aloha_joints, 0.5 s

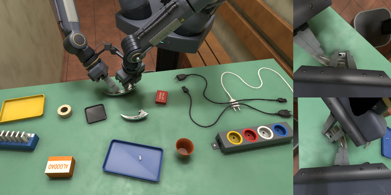R joints 10 62 23 88 5 32 -136, 514 27 833, -2 68 -73, 73 51 46, 0. L joints 3 55 20 96 -35 44 114, 459 54 817, -11 -20 -97, -96 27 6, 19. Torso joints 517. Camera 935 382 1436, -57 -29 -77, -48 88 2
[0.057, 0.967, 0.357, 1.675, -0.613, 0.775, 1.986, 0.17, 0.166, 1.089, 0.405, 1.538, 0.087, 0.558, -2.376, 0.00, 0.517]

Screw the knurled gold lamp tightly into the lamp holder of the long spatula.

[0.058, 0.970, 0.360, 1.678, -0.615, 0.774, 1.978, 0.00, 0.151, 1.082, 0.404, 1.521, 0.087, 0.570, -2.359, 0.00, 0.516]
